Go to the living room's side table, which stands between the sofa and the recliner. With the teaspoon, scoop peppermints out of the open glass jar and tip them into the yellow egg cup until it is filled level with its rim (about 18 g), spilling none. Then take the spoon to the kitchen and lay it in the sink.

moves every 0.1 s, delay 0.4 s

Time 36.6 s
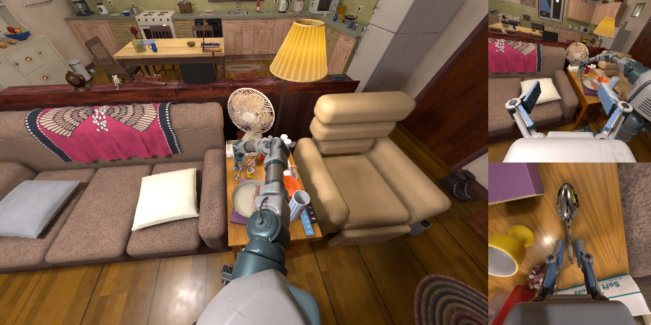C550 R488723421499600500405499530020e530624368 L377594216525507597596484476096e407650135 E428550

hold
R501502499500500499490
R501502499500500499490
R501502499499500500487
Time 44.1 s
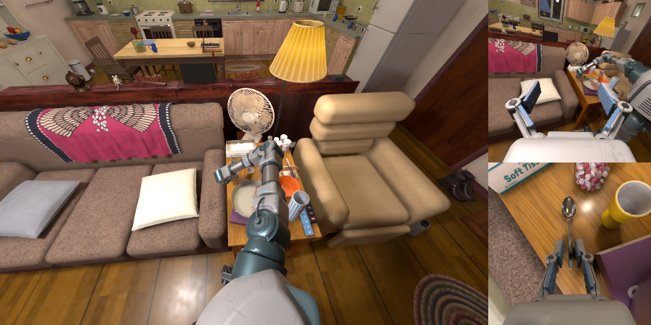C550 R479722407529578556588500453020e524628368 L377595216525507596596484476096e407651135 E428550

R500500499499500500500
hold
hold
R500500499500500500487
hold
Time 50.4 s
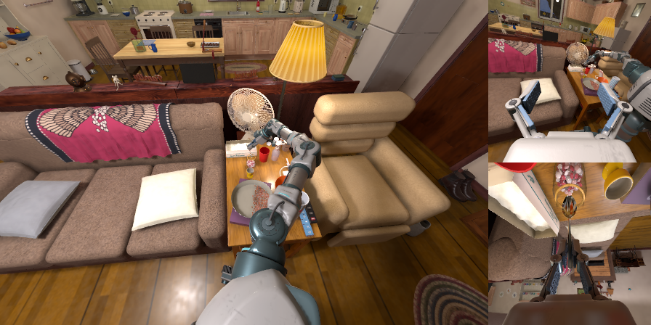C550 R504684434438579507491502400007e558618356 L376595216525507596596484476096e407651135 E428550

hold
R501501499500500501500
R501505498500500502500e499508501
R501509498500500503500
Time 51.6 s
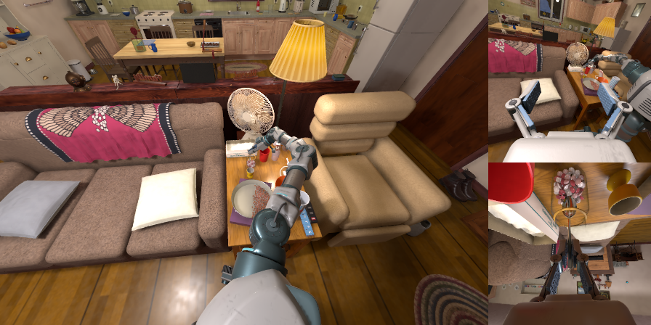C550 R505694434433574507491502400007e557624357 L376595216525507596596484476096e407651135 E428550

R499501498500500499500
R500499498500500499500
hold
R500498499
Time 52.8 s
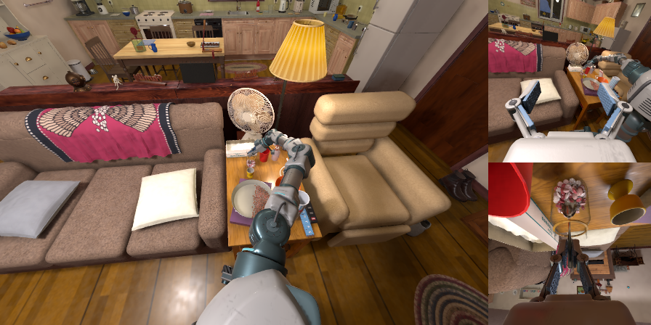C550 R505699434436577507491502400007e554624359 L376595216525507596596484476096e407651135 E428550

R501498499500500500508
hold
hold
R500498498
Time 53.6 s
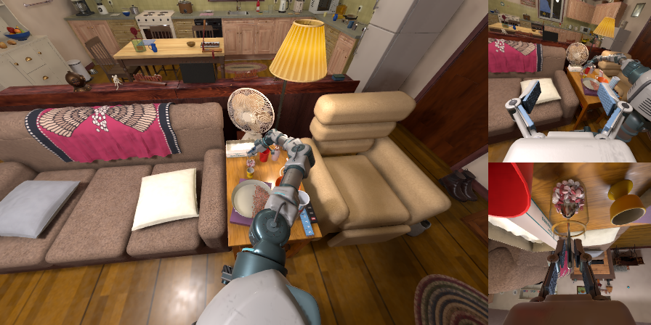C550 R505699434436577507491502400016e554624359 L376595216525507596596484476096e407651135 E428550

R491490499499500492500
R493491499499500493500
R495493499499500495500
hold
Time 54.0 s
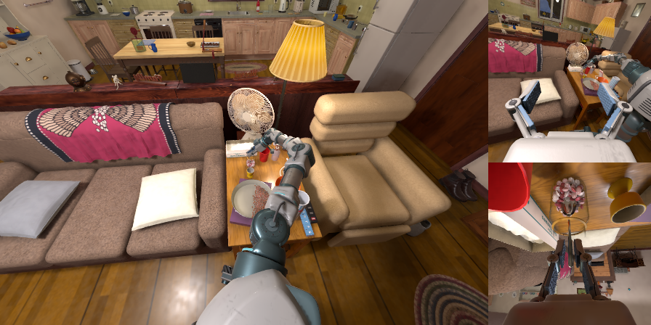C550 R503698434439579506492501400016e553622359 L376595216525507596596484476096e407651135 E428550

hold
hold
hold
hold
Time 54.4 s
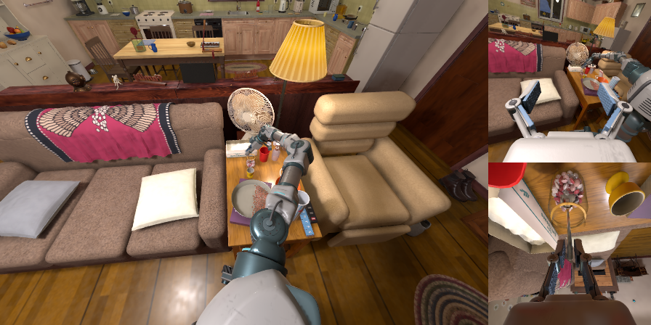C550 R500695434447585505492500400016e552620360 L376595216525507596596484476096e407651135 E428550

hold
hold
hold
hold
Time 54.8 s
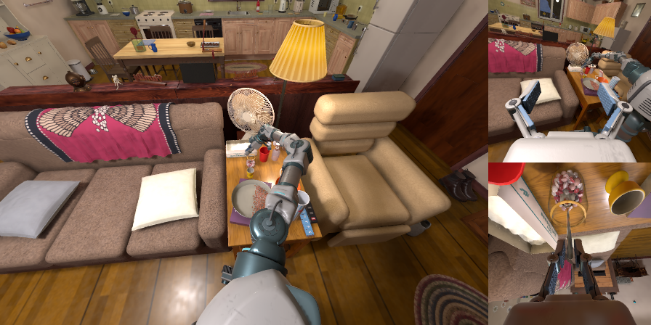C550 R500695434448585505492500400016e551619360 L376595216525507596596484476096e407651135 E428550

hold
R500498499500500500484
hold
hold
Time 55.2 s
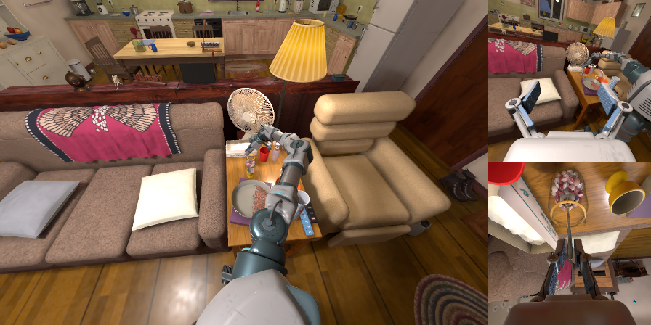C550 R500695434448585505492500400016e551619360 L376595216525507596596484476096e407651135 E428550

hold
hold
hold
hold
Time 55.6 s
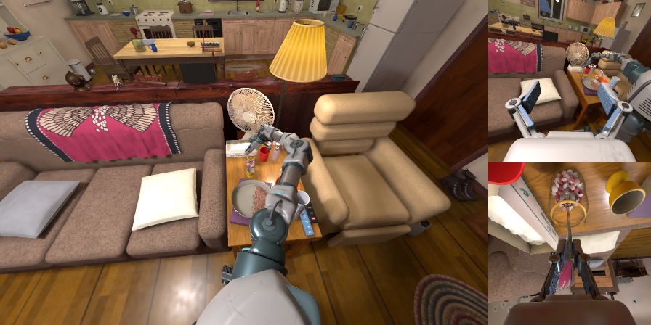C550 R500695435448585505492500400008e551620360 L376595216525507596596484476096e407651135 E428550

hold
hold
hold
hold
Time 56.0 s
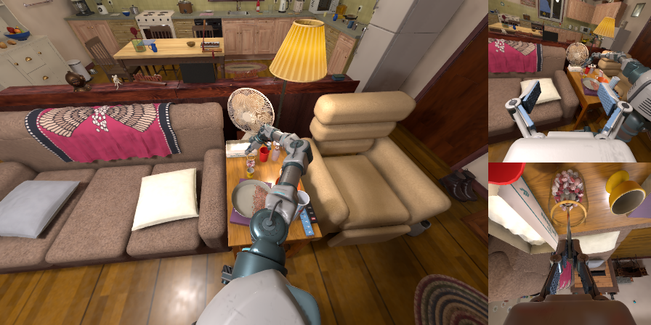C550 R500695435448585505492500400008e551619360 L376595216525507596596484476096e407651135 E428550

hold
hold
hold
hold
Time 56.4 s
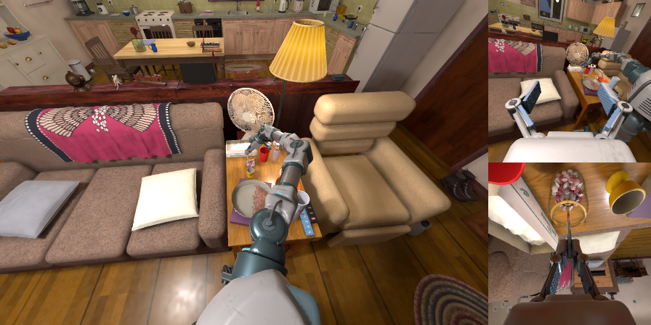C550 R500695434448585505492500400008e551619360 L376595216525507596596484476096e407651135 E428550

hold
hold
hold
hold
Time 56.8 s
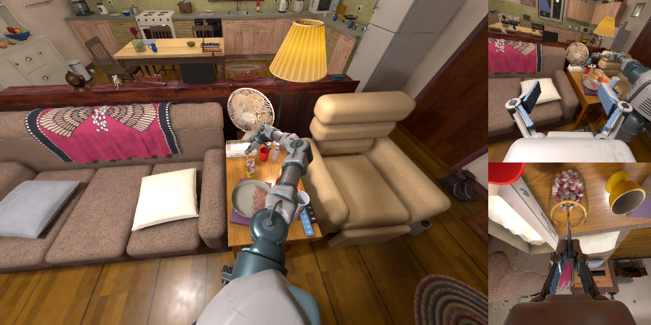C550 R500695434448585505492500400008e551619360 L376595216525507596596484476096e407651135 E428550

hold
hold
hold
hold
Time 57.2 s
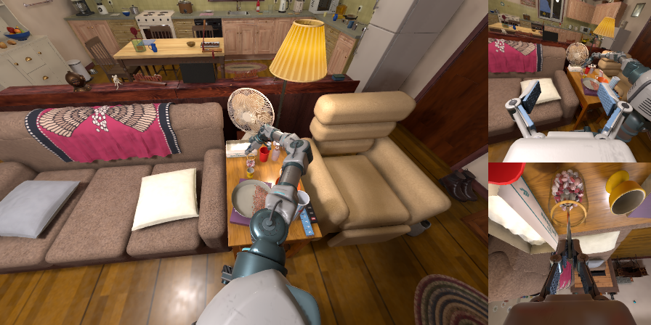C550 R500695434448585505492500400008e551619360 L376595216525507596596484476096e407651135 E428550

hold
hold
hold
hold
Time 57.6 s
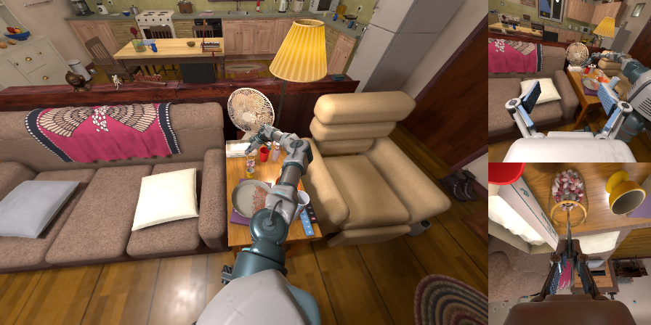C550 R500695434448585505492500400008e551619360 L376595216525507596596484476096e407651135 E428550

hold
hold
hold
hold
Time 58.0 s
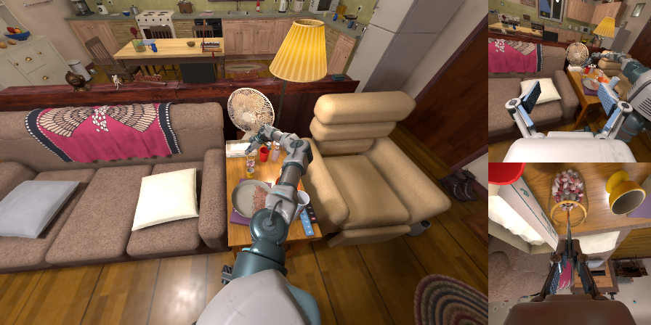C550 R500695434448585505492500400008e551619360 L376595216525507596596484476096e407651135 E428550

hold
hold
hold
hold
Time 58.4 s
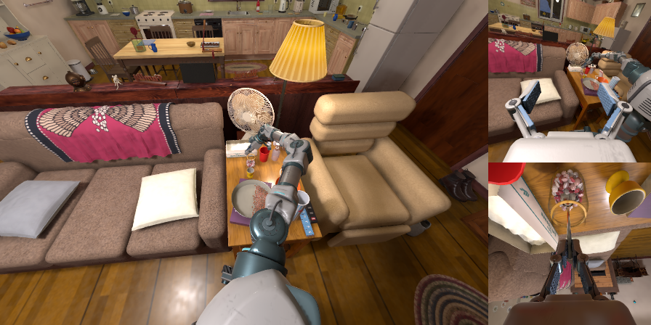C550 R500695434448585505492500400008e551619360 L376595216525507596596484476096e407651135 E428550

hold
hold
hold
hold
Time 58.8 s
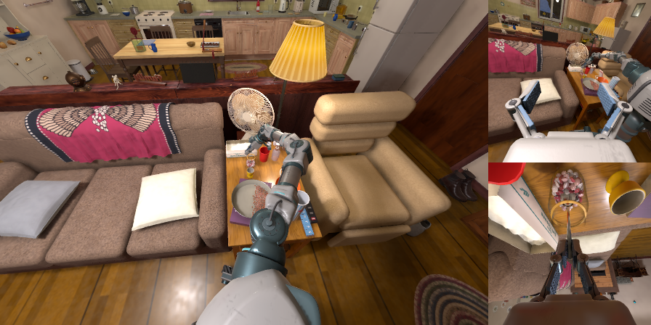C550 R500695434448585505492500400008e551619360 L376595216525507596596484476096e407651135 E428550

hold
hold
hold
hold
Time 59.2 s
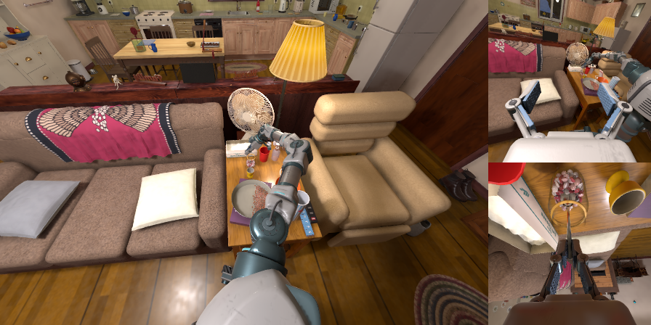C550 R500695434448585505492500400008e551619360 L376595216525507596596484476096e407651135 E428550

hold
hold
hold
hold
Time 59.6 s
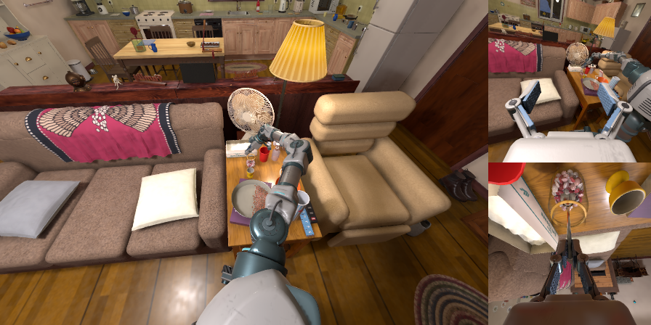C550 R500695434448585505492500400008e551619360 L376595216525507596596484476096e407651135 E428550

hold
hold
hold
hold
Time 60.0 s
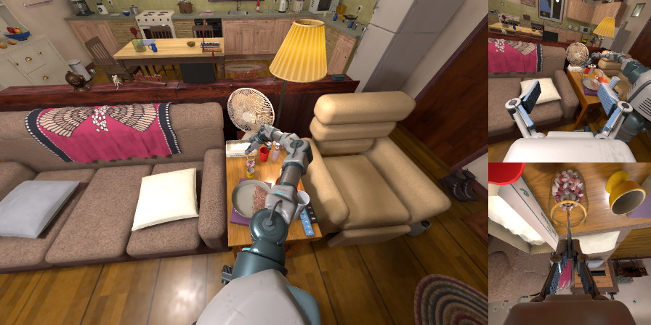C550 R500695434448585505492500400008e551619360 L376595216525507596596484476096e407651135 E428550

R500498498500500498500
R500498498499500495500
R500499498499501492500
R499499499499501490500
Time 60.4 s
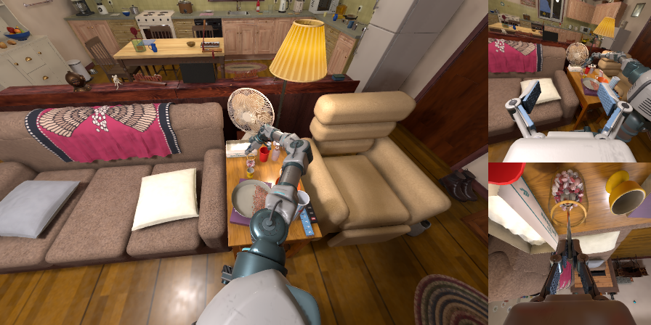C550 R500695434448585505492500400008e551619360 L376595216525507596596484476096e407651135 E428550

R498498499499500489500
R498497498499500489500
R497496498499500489500
R496495499499500489500
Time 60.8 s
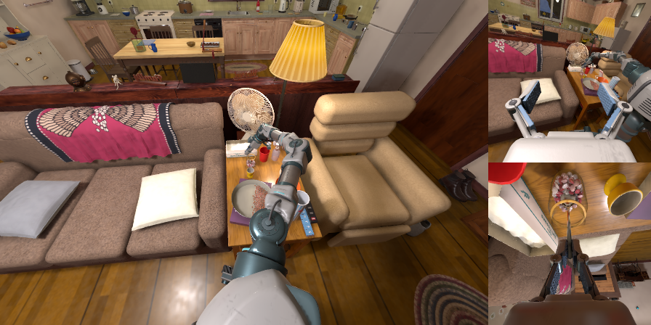C550 R500695434453588504491500400008e550619361 L376595216525507596596484476096e407651135 E428550

R494495500499500487500
R492496500499500486500
R489497499499500484500
R487498500499500482500
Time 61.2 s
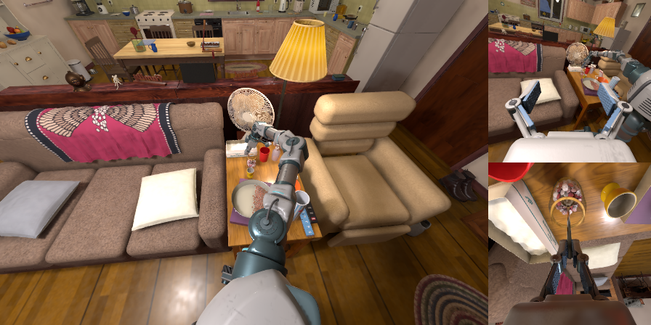C550 R499695434468595503491500400008e546617363 L376595216525507596596484476096e407651135 E428550

R486499500498500481500
R486499500498499483500
R486499500499499485500
R488498500500500488500e462504504
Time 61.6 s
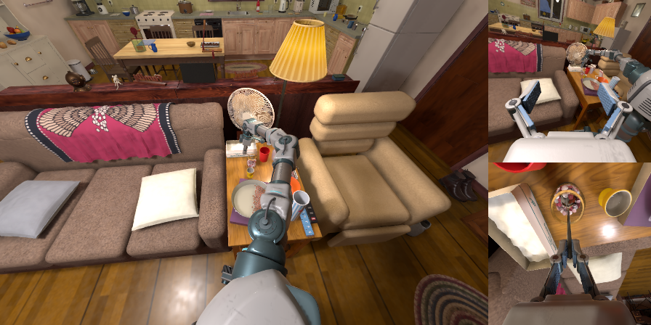C550 R495694435489599501491500400008e538618366 L376595216525507596596484476096e407651135 E428550

R490496499500500491500
R492493499500500494500
R494492499500500496500
R495490499
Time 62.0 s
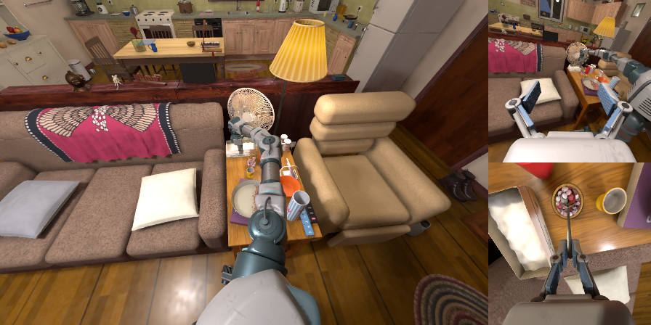C550 R489694435515599498491499400008e522622369 L377595216525507596596484476096e408651135 E428550

R495489499500500499500
R495490498500499499500
R495493497500498496500
R494496495500496493500
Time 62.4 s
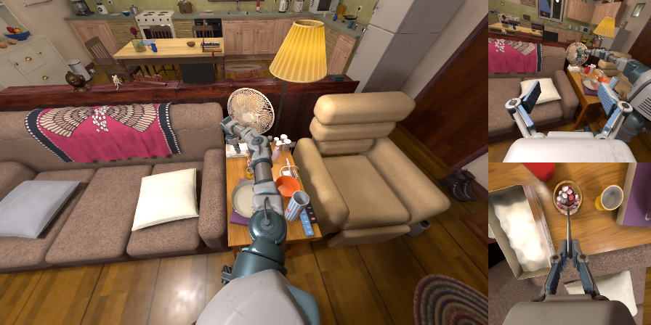C550 R485693436525597497491500400008e512623370 L376595216525507596596484476096e408651135 E428550

R494501493500494489500
R494505491500493486500
R496508490500492485500
R497509490501491484500
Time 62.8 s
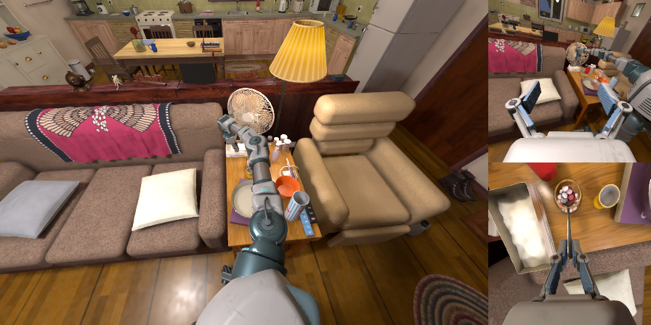C550 R483690436528596498492500400008e509622370 L376595216525507596596484476096e407651135 E428550

R499510489501491484500
R500510489502491484500
R501511489502491484500
R502512490503491484500
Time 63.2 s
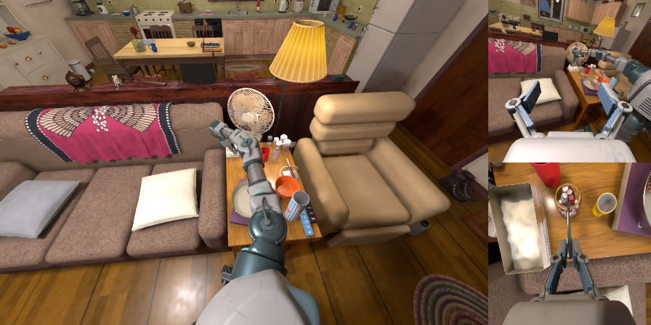C550 R480692433546589501502500400008e501625369 L377595216525507596596484476096e408651135 E428550

R503513490503491485500
R505512491503492486500
R504508492503494489500
R503505494502496492500
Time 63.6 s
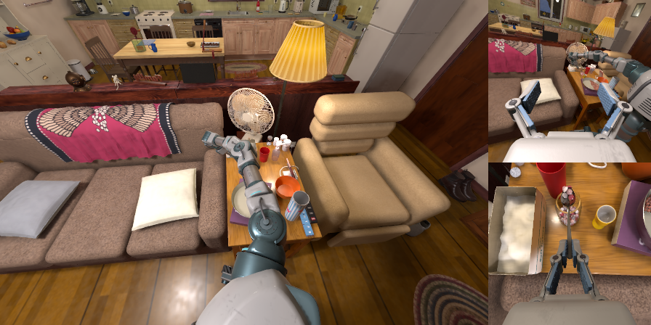C550 R480698429566575511516500401008e495629367 L377595216525507596596484476096e408651135 E428550

R502501497501498496500
R502499498
hold
hold
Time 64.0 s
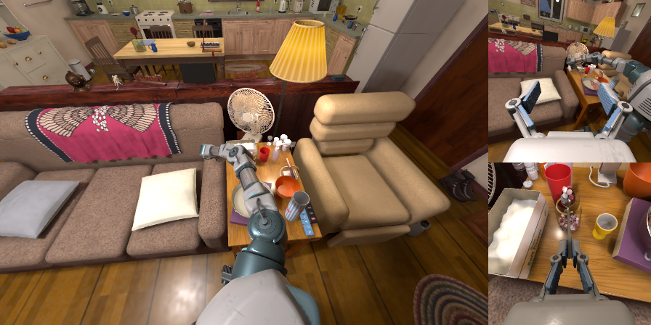C550 R481704426577559523528500404008e491633366 L377595216525507596596484476096e408651135 E428550

R500497499
hold
R500497498
R501497493
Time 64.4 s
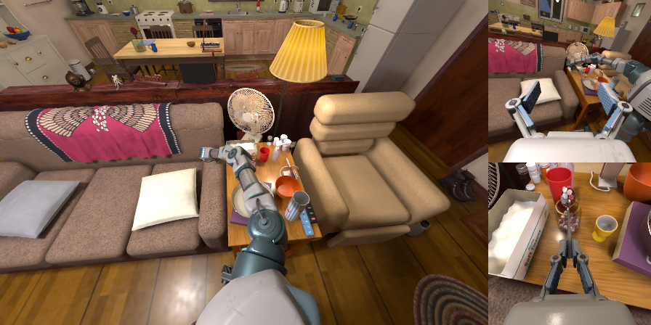C550 R481705425579556525530500405008e491634365 L377595216525507596596484476096e408651135 E428550

R501497488500500501500
R500497481500500502500
R499496474499500502500
R498496470499501502500
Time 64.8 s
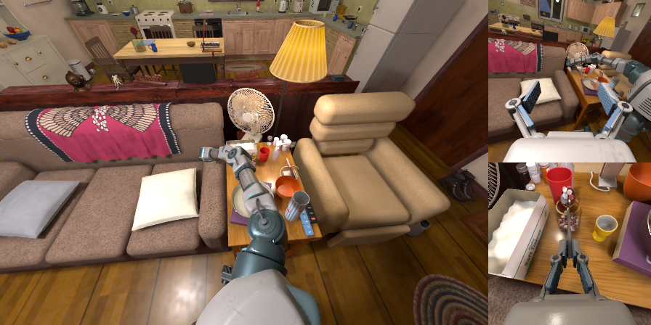C550 R481705425579556525530500404008e491634365 L377595216525507596596484476096e408651135 E428550

R498496469499501503500
R498496469498501504500
R498496471498501504500
R497497477498501506500
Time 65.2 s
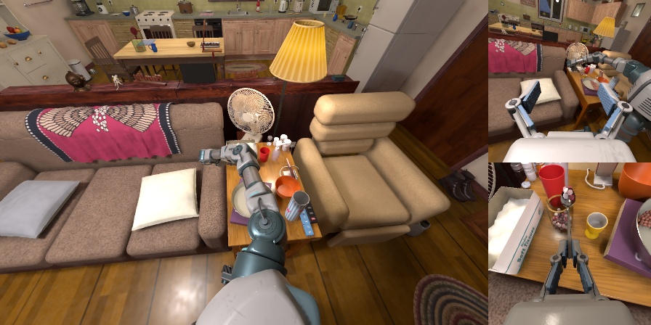C550 R481704418578558525531501405008e497631367 L377595216525507596596484476096e408651135 E428550

R497498484497501507500
R498498491497501506500
R499498497498501505500
R500498499
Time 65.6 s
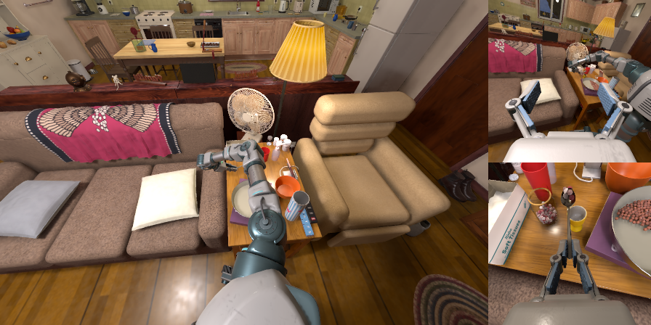C550 R479704405574563524530501405008e504628369 L377595216525507596596484476096e408651135 E428550

R500498499500500501500
hold
hold
R501498499500500502500
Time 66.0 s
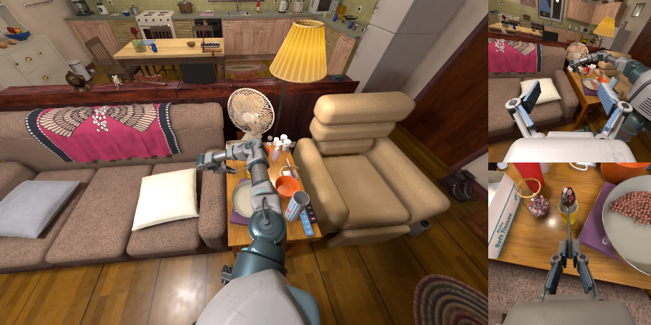C550 R478703401568570521529500404008e508626369 L377595216525507596596484476096e408651135 E428550

R501499500499501505500
R501499501498502509500
R501498502497502512500
R502495502496502515500
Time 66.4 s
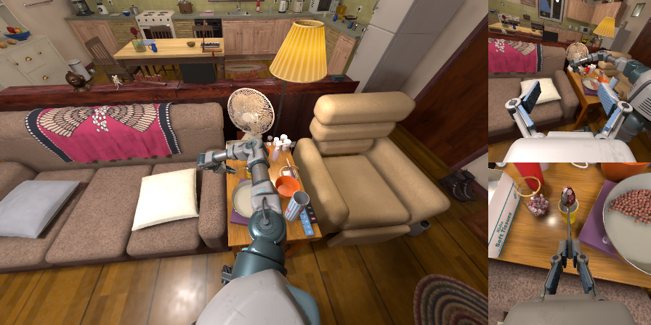C550 R478704401567571520529500404008e509626369 L377595216525507596596484476096e408651135 E428550

R502491502495502517500
R503488503495503517500
R504487503496503517500
R506487503496503517500
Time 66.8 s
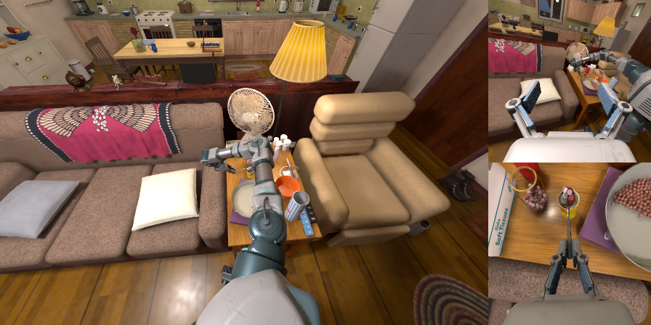C550 R478704402557581516527501404008e514625370 L377595216525507596596484476096e408651135 E428550

R507486503496503518500
R508485503496503518500
R510485503497503518500
R511486503497503517500e532500489
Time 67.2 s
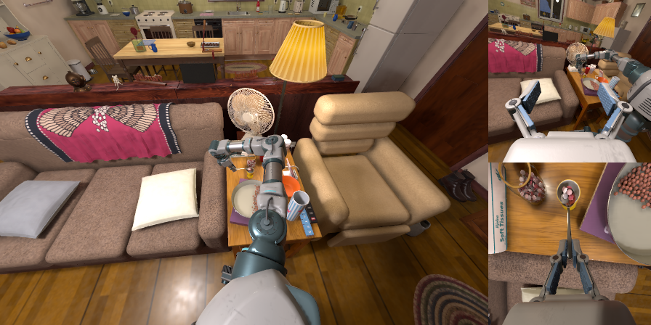C550 R479699404534593508523500403008e528621369 L377595216525507596596484476096e408651135 E428550

R511486503497503517500e530502488
R511486503497503518500e528503487
R513486503497503518500
R515488502497503518500
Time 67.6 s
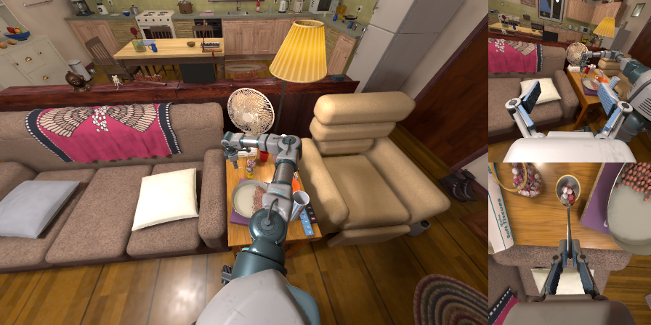C550 R483694405508600502518501402008e542618365 L377595216525507596596484476096e407651135 E428550

R514488503498503518500
R515489502498502518500
R516489502498502517500
R516489502498502516500e518513485
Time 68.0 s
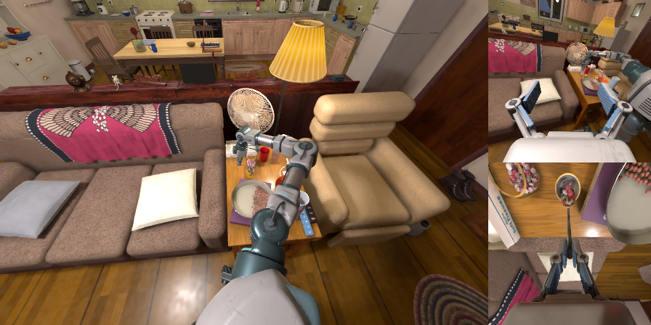C550 R488689407482598498514500401008e556619358 L376595216525507596596484476096e407651135 E428550

R514490501498501513500e513513487
R510490500499501509500e508510492
R507489499499500506500
R504491499500500504500
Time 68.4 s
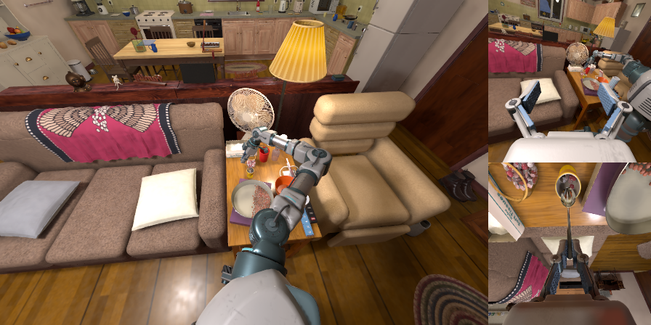C550 R494684409457590496510500400008e567622350 L376595216525507596596484476096e407651135 E428550

R502493499500500502500
R501496499
hold
hold
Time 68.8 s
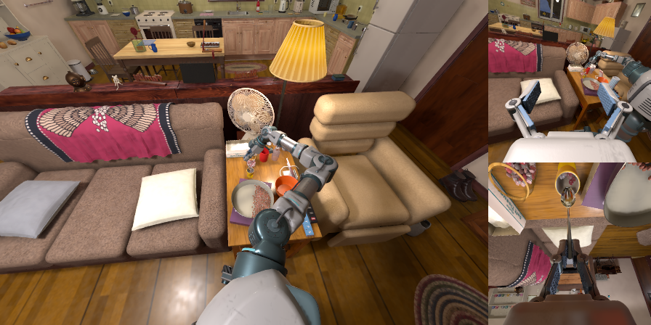C550 R498680409445583495509500400008e572626346 L376595216525507596596484476096e407651135 E428550

hold
R498491499500500498500
R496484499501500496500
R493478503501501494500
R493475510501502494500
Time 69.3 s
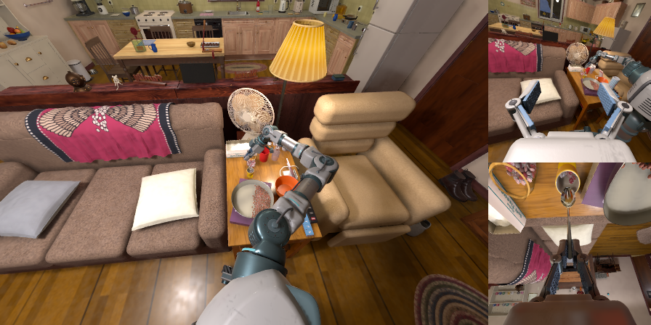C550 R499680409444583495509500400008e572626345 L376595216525507596596484476096e407651135 E428550

R496480523500505495500
R501488536500507497500e476497520
R504496543500509498500e473500520
R506503544501509499500e473499518
